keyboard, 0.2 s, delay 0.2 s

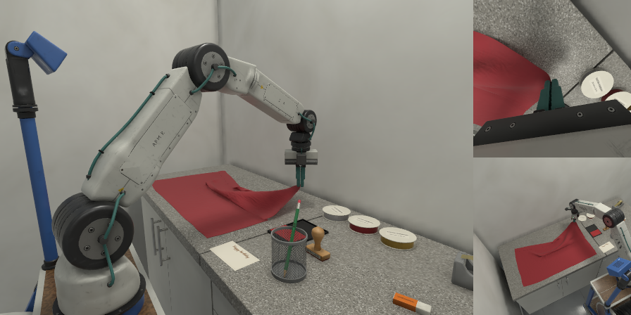R 221 305 995, 0 100 0, 99 0 -15, 2. Camera 402, -1 20 98, 100 3 0

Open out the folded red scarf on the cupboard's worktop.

> d18 f19 s17 e2 x2
